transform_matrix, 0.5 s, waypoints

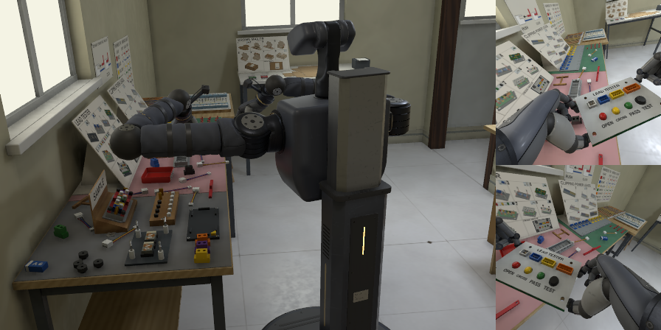R 513 127 156, -10 41 -91, 97 23 0, 30, tips 15 16 124, 15 78 125, 6 43 75, -10 40 66, -22 39 60. L 475 297 156, 8 -41 -91, -98 -21 0, 30, tips 15 -16 124, 15 -77 125, 6 -44 74, -10 -40 66, -22 -39 60. Base. Camera -1148 610 659, 90 -27 -35, -31 -95 -4
right matrix: -0.204 0.974 -0.098 0.513 0.886 0.226 0.405 0.127 0.417 -0.004 -0.909 0.156; gripper: 0.030; thumb: 0.015 0.016 0.124; index: 0.015 0.078 0.125; middle: 0.006 0.043 0.075; ring: -0.010 0.040 0.066; little: -0.022 0.039 0.060
left matrix: 0.190 -0.978 0.083 0.475 -0.887 -0.207 -0.413 0.297 0.422 0.005 -0.907 0.156; gripper: 0.030; thumb: 0.015 -0.016 0.124; index: 0.015 -0.077 0.125; middle: 0.006 -0.044 0.074; ring: -0.010 -0.040 0.066; little: -0.022 -0.039 0.060
base: 0.000 0.000 0.000

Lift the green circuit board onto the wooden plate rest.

right matrix: -0.208 0.973 -0.100 0.510 0.883 0.231 0.408 0.129 0.420 -0.003 -0.907 0.157; thumb: 0.018 0.016 0.125; index: 0.017 0.078 0.125; middle: 0.006 0.043 0.074; little: -0.021 0.038 0.060
left matrix: 0.194 -0.977 0.090 0.475 -0.885 -0.214 -0.413 0.295 0.423 0.000 -0.906 0.157; gripper: 0.031; thumb: 0.018 -0.016 0.125; index: 0.016 -0.077 0.125; middle: 0.006 -0.043 0.075; ring: -0.010 -0.041 0.066; little: -0.021 -0.039 0.059
base: 0.000 0.000 -0.056
